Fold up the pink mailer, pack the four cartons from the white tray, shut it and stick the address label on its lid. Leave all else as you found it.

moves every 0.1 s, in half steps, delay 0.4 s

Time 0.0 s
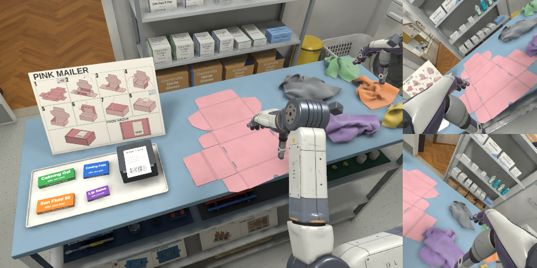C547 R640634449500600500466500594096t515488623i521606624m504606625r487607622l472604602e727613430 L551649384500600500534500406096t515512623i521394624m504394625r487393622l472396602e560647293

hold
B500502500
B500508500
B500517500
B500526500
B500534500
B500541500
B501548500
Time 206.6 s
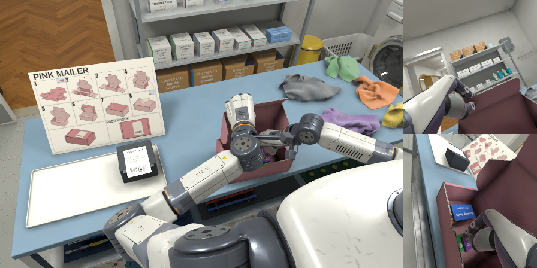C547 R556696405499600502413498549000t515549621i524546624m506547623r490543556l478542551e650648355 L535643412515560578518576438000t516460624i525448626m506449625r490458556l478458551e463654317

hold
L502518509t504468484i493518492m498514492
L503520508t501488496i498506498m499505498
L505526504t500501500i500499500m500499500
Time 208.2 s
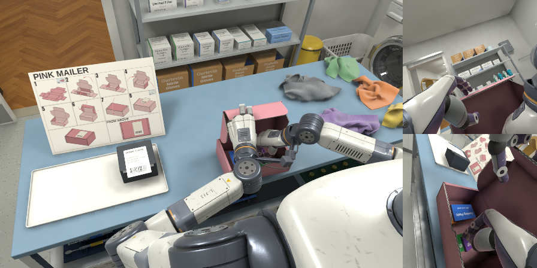C547 R556696405499600502413499549000t515549621i524546624m506547623r490543556l478542551e650648355 L537656407513558580516579441049t515483624i524419625m506419625r490458564l478460556e464659310

L498532514m500512498
L496528518m499514498r500500499
L494522522m499512498e497496510
L494516522
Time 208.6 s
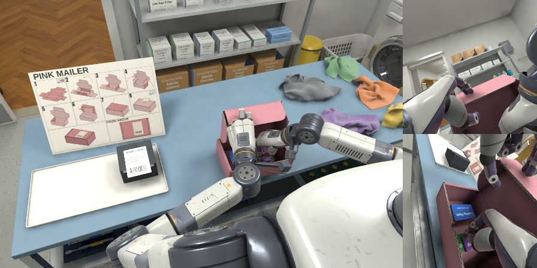C547 R556696405499600502413499549000t515549621i524546624m506547623r490543556l478542551e650648355 L537659407513557581516580442048t515483624i523424625m507416626r490460568l479461559e465660308

L494514522497500500500
L495512516
Lm499501500
Lm499500501
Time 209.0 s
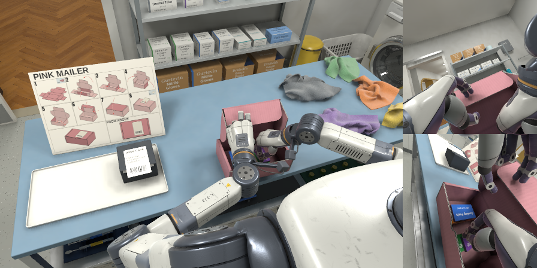C547 R556696405499600502413498549000t515549621i524546624m506547623r490543556l478542551e650648355 L537662409514557581516579441042t515483624i523424625m506427624r490460566l479461559e465660308

L500504503496498498500m499499501
L506476488486498498500m500498501
L515444473475496497500e500488523
L519426470462494497500m500498500e514482547
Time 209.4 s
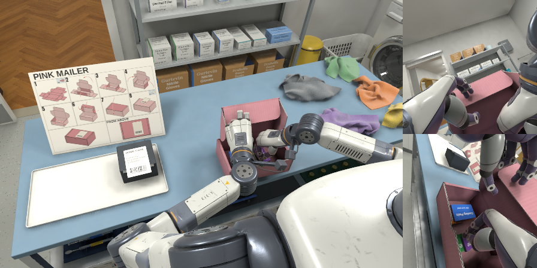C547 R556696405499600502413499549000t515549621i524546624m506547623r490543556l478542551e650648355 L536663411514557581516579441042t515483624i523424625m506429624r490460566l479461559e465660309

L524432476450490498500m500498500e536482569
L523450487446490502500m500498500e553480581
L522464496444490506500e564474585
L519476505445492507500e568470581
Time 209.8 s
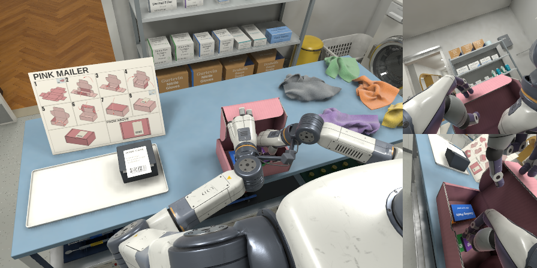C547 R556696405499600501413499549000t515549621i524546624m506547623r490543556l478542551e650648355 L538656406513566574518572433043t515483624i523424625m506426625r490460566l479461559e465659311

R506520498 L517480512445492507500e571462579
R509500498 L514482527445494507500e563448580
R511476501 L511482547445496505500e546424586
R510442500497502500500 L508484562447498503500e531406582
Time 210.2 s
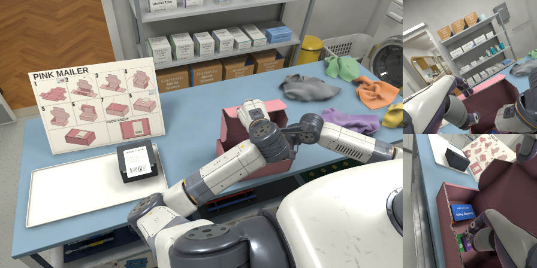C547 R556696405499600501413499549000t515549621i524546624m506547623r490543556l478542551e650648355 L542647402508588546523543413044t515483624i524424625m506424625r490460566l479461559e474655326

R506416495t504523487i495489494m499489493l500499501 L503486569450498501500e522398574
R515416481500500500500r500500501l501499501 L497494568458500498500e513406556
R527428466500498500500t504524486m499488492 L492504565467500493500e506420541
R546448452500496500500t506532479i493484491m498484489 L491508550478500494500e502444526
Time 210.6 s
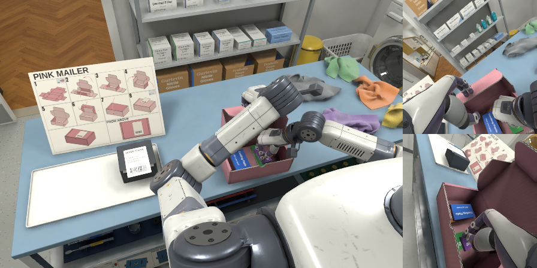C547 R557693405500600500413500550000t515549621i524546624m506547624r490543556l478542551e651648356 L545644408503599510525509404044t515483624i524424625m506424625r490460566l479461559e487644342

R560466443500494500500r500500499 L495508532488498497500e502464516
R576476454t504526485i495487493m499487491r500501498l500501498 L499504518e499478508
R581476477498494501500t502518490i497491496m498491495 L499502508499500498500e495486504
R588480505497494500500t500510494i499495498m499495497r500501498 L498502504e491488502
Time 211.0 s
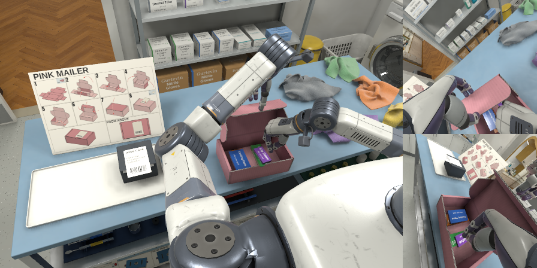C547 R561677400500600500413500549000t515549621i524546624m505547624r490543557l478541552e656642357 L544643420505598481525480405044t515483624i524424625m506424625r490460566l479461559e490625355

R587482524499494498500t498502498i500499500m497498500r500501498l500501498 Le491490502
R582484530500496500500t497493501i499504501m497503502r500500499l500501500
R571486526500496500500t498494501i500503501m499503502r500499502l501499502
R551488516500496500500r500498504l501498504
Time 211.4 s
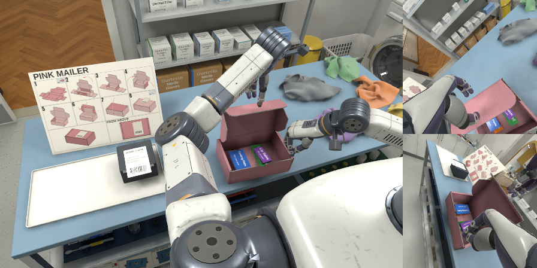C547 R577672393500600500411499546000t517549621i526547624m508548624r490544555l478542550e672634350 L544643423506597477525476406044t515483624i524424625m506424625r490460566l479461559e490619357

R530494509t498496500r500498504l501498504 L500500500
R515498506t498495500i502503501r500499503
R506500505l500500502
Rr500500501l500500501
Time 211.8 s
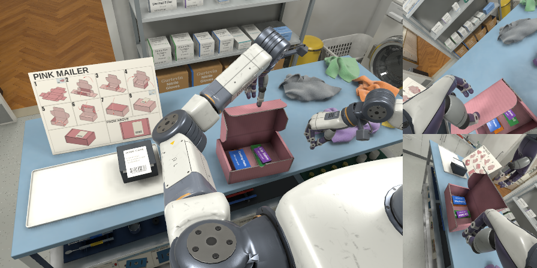C547 R592669398500600500410500543000t515546621i525548625m504548624r490543556l478542550e682623344 L544644423506597477525476406044t515483624i524424625m506424625r490460566l479461559e489618357

R502500499
R502500499i499500500
Rt500514494i497492497m499493496r500500501l501500501
Rt503528485i494484492m498486491r499500500l501500500
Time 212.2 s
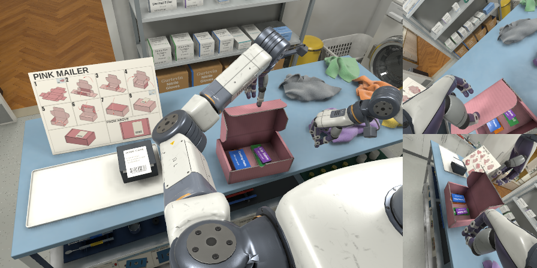C547 R596668399500600500409500542000t515544620i527551626m504549625r490542559l478541554e684620343 L544644423506597477525476406044t515483624i524424625m506424625r490460566l479461559e489618357

Rt504533479i494482490m499483488r500500498l500500498
Rt502525485i498486493m497486491
Rt503518490i503489496m495491495r500501497l500501498
Rt502509494i504494498m494494497r500501497l500501498
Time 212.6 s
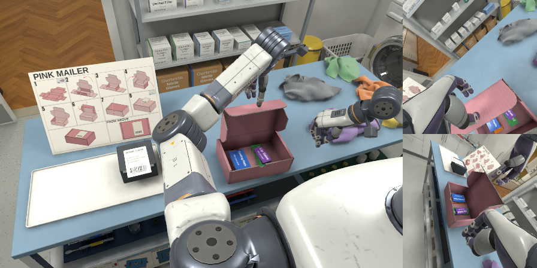C547 R596668399500600500409500542000t514546619i525547625m503549625r490542560l479540555e685620342 L544644423506597477525476406044t515483624i524424625m506424625r490460566l479461559e489618357

Rt501501498i503500500m497497499l500501498 L500500497
Rt499490503i502507503m502503503r500501498l500501498 L502500496
Rm502503502r499501499l500501500 L500500497
Rr500500502l501499502
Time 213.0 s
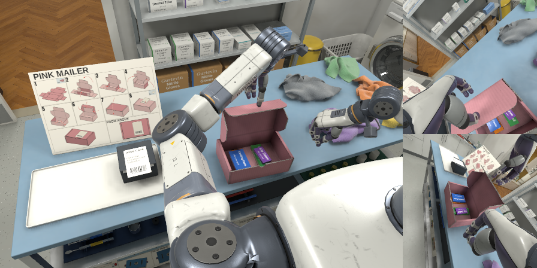C547 R596668399500600500409500542000t512547619i524545624m503551625r490542557l478541552e685620342 L544644423506597477525476406044t515483624i524424625m506424625r490460566l479461559e489618357

Rt500501501i499499500m501498499r500499504l501498503
Rt503519493i496490496m500490494l501499503
Rt501494502i499501500m501501500r500498508l500498507 L500508500
Rt500491503r500498507 L500530497e489500499
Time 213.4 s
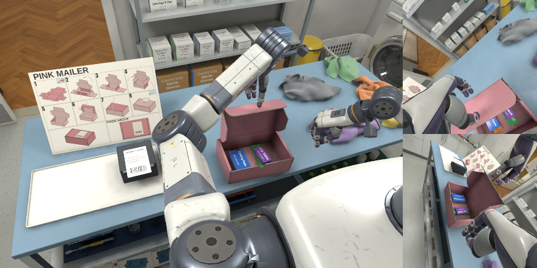C547 R596668399500600500409500542000t513542620i526551626m504552627r490543555l478542551e685620342 L544644423506597477525476406044t515483624i524424625m506424625r490460566l479461559e489618357

L503548490e481504495
Rt500496502m501500500 L506550478506500501500
Rt501499501 L510546464512500503500
Rt501500501i500499500m501499500 L512542453519500505500
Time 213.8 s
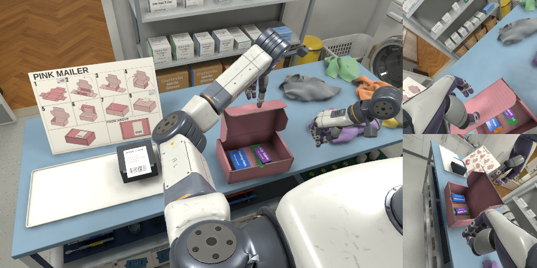C547 R596668399500600500409500542000t513543620i525549625m503550626r490541563l478539557e685620342 L544645423506597477525476406044t515483624i524424625m506424625r490460566l479461559e489618357

Rt501501501i499499500 L513538449523500507500
Rt501499500i499498499m501499499 L513538449529500508500
Rt502516494i497490496m499491495r500500499l501500499 L513542452532500508500
Rt505531485i495484492m498484490r500500497l501500497 L511546456533500510500
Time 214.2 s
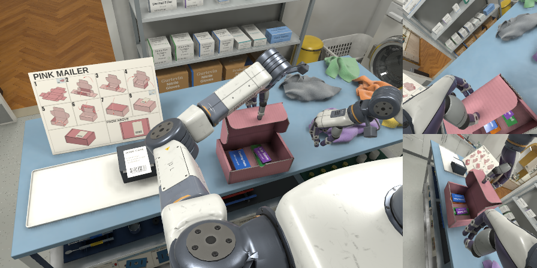C547 R596668399500600500409500542001t514536623i525552626m505552626r490540566l478539559e685620342 L545654418505598482525482405044t515483624i524424625m506424625r490460566l479461559e485622355

Rt506536480i494482490m498482488 L511546459536500510500m501500500e487532477
Rt504525487i496487493m499488492r500500497l501501497 L509544463539500511500e491528479
Rt502515492i497491496m499493495r500500497l501501497 L507544467539500511500e498536474
Rt501507496i500495498m499497498r500500497 L508542471539500511500e503542472
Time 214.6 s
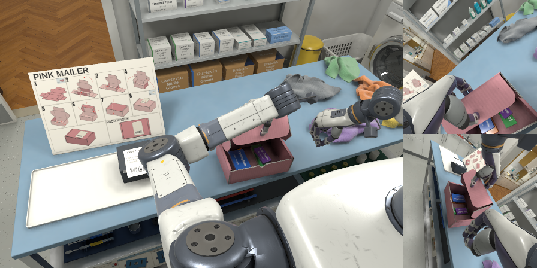C547 R596668399500600500409500542000t515541622i524547624m505548624r490540565l479539559e685620342 L548662408499600503526503403044t515483624i524423625m506424625r490460566l479461559e480630350

Rt500499499i502498499m499501500r500500497l500500498 L506542475539498511500t500499500
Rt499494502i501501501m499503502r500501497l500500498 L506544478539498511500i500501501
Rt499494501l500501498 L505542481536500510500
Rr499502499l500501500 L505534486526500508500t500498500
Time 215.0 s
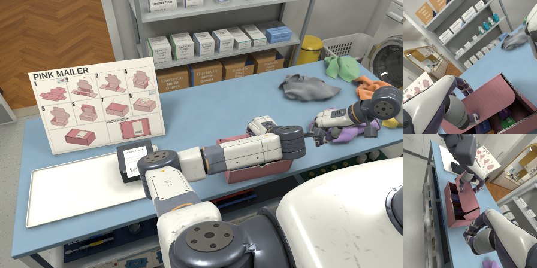C547 R596668399500600500409500542000t515544621i523549625m506547624r490540561l479540555e685620342 L550670402492595529525530408045t515483624i524423625m507423625r490460566l479461559e478637345

Rt500502499i499498499m500499499r499501501l500500501 L502522493508500504500m499501500
Rt503519492i497490495m499490494r500500502l500500502 L501510494485500497500
Rt505533483i495483491m499484489r500500501l500500501 L501506492468500492500i500502499e494494502
Rt505532482i495484491m500485490r500501498l500501499 L502504493461500489500t500497500m500502500
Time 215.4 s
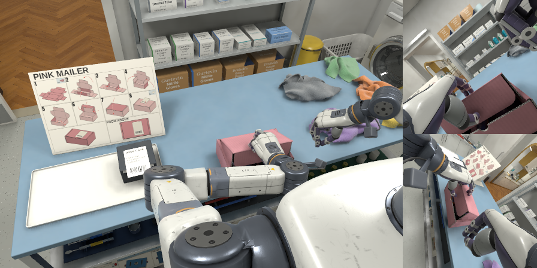C547 R596668399500600500409500542000t514538622i524550626m505550625r490541558l479540552e685620342 L551677398486584552522554419046t515484624i524423626m507423625r490460566l479461559e480644340

Rt503520490i496488494m501492495l500501498 L502504496463500491500t500497500i500503499m500503500
Rt501511494i499491496m499495497r500501497l500501498 L500508497461500489500t500499500e498492507
Rt500504497i501494498m498499499l500501498 L500512497464500490500t500501500e494484512
Rt499495500i502498500m500503502r500501498l500501498 L502514499467500490500i500499500m500504499e497486510
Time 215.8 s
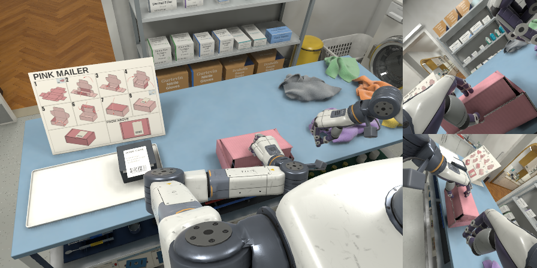C547 R596668399500600500409500542000t515547619i523548624m504545622r490542559l478541554e685620342 L551679396489590542524543413046t515483624i524423626m506422625r490460566l479461559e480645339

Rt499489502i501503501m502506503r500501498l500501498 L502516499471500492500
Ri500502501m501505503r500500501l501499501 L500520497478500494500m500504499
Rr500499503l501498503 L499522498485500497500
Rt499501501i499500500m500499500r500499504l501498504 L500522500m500502500
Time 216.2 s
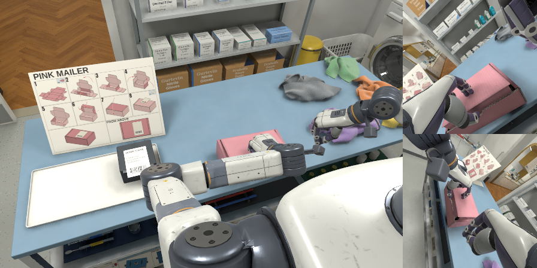C547 R596668399500600500409500542000t515547619i525549625m503545622r490543556l478542551e685620342 L552681394495598517526518405043t515482625i524425625m506422626r490460566l479461559e479643341

Rt502519493i497490495m499490494r500499503 L498518501m500499501
Rt505533484i494483491m499483489r500500501l500500501 Li500500501m500498501
Rt505531482i495485491m501485490r500501498l500501498 Lm500497501
Rt503518490i496490495m501491495
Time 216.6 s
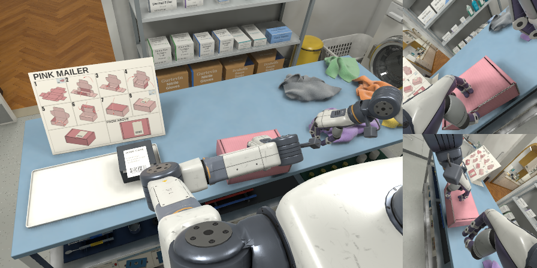C547 R596668399500600500409500542000t514537621i525551626m505550625r490542557l478541552e685620342 L552685393499600504526504404043t515482625i524423625m506426625r490460566l479461559e480643341

Rt498489505i502505502m501507504r500498507l501498506 Lm501496501
Rm500507504 Li501500501
Rt496490504i499505502m499506503 Lm501495501
Rl500500502 L498516501t500496500i501503501m500501501
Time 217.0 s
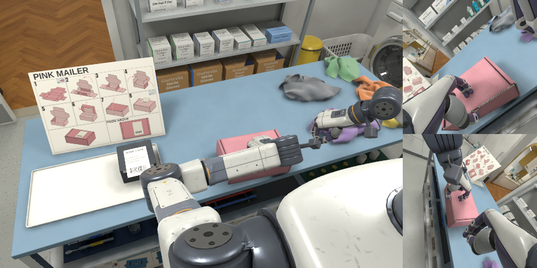C547 R596668399500600500409500542000t515549618i523548624m505545622r490543558l478541553e685620342 L552685393499600505526505404042t515482625i523424625m506426625r490460566l479461559e480643340

L497496500t500495500i500505500m500504501
Ri499499500 L492468499496500501500t500495500i500506500
R500500503t501498499i499497499m500498499 L468442497504500502500t500498499i500503499m500501499
Rt503515493i496489495m500490494r500500498l500500498 L439426494512500503500t501488498i499506499m499506498r500500498l500500499e440466498
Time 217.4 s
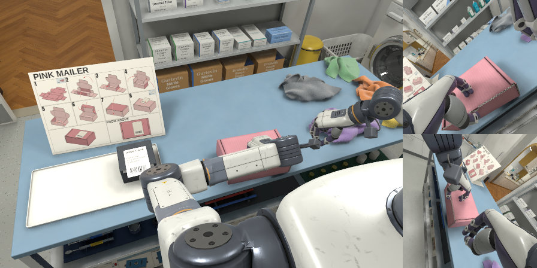C547 R596668399500600500409500542000t514540622i526553626m505551626r490540565l479539559e685620342 L552685393499600506526506404043t515482625i524424625m507424625r490460566l479461559e479643340

Rt505530484i494482491m499483489r500500497 L414430484516500505500t500499500i500502500m500503500r500500499l500501500e419464484
Rt506533481i495484491m498483489r500500497l501500497 L400438479519500505500t500495499i500503499m500503499e407466468
Rt504524488i497489494m498488493r500500497l501501497 L393460470519500505500t499504501i500499501m500499501r500500501l500500501e400474446
Rt503514493i499493496m498492495r500500497 L387480459516498505500e395478427
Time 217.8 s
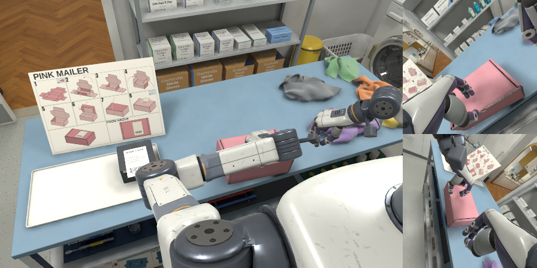C547 R596668399500600500409500542000t514538622i524550625m505550625r490540566l479539559e685620342 L548677393498600507526507404033t515477624i524429625m507428625r490460566l479461559e477641341

Rt501507497i501496498m497496498r500500497l500500498 L385496450514498505500e397476410
Rt501498500i503500500m500501500r500500497l500500498 L381500448515498506500e399470396
Rt500491502i501503501m502504502l500500498 L381500448515498506500e403460385
Ri501503501r500501498l500501498 L383500447514498505500e414452377
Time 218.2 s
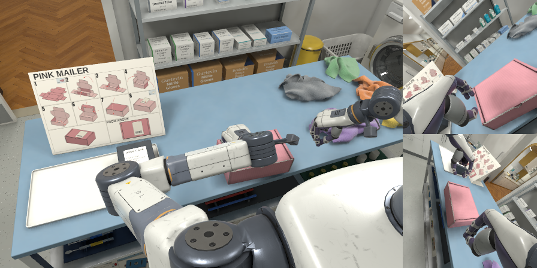C547 R596668399500600500409500542000t514544620i520548625m507548624r490540562l479540556e685620342 L527666388495598520526521406027t515473624i523431625m506431625r490460566l479461560e458635334

Rt499494502i500501501r499502500l500501499 L384500448515498503500e424440369
Rt501510497i498495498m500495497r499501501l500501501 L383500447515496503500e433428362
Rt504527488i495486493m499487492 L384500448515498503500
Rt505535480i494481490m499483488r500501500l500501500 L385500450514498505500
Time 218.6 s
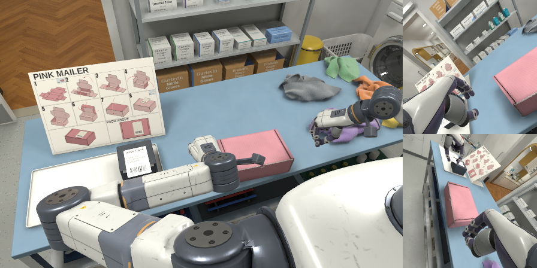C547 R596668399500600500409500542000t515540620i525550625m505549625r491540558l479540553e685620342 L503666378491595530526531409030t515475624i523431626m506430626r490460566l479461560e437628314

Rt504526485i495487493m497487491r500501497l500501498 L392500452514498505500
Rt502518491i497491496m497491495 L407500458512498503500
Rt501509495i499494498m497495498l500501498 L431500470510498503500
Rt500501498i500499500m497499500r500501498l500501498 L458500482
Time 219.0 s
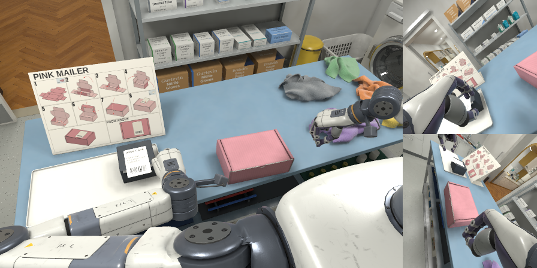C547 R596668399500600500409500542000t516544620i524547624m508548624r490541559l478541553e685620342 L479665368488591540527542413030t515475624i523431626m506430626r490460566l479461560e424614286

Rt499493502i499504502m498503502r500501498 L478500492501500502500
Rt499492502r500501499 L489502496501500502500
Ri500502501r500499502l501499502 L494502499
Rt501509497i498495498m500495497r500499504l501498504 L497500500
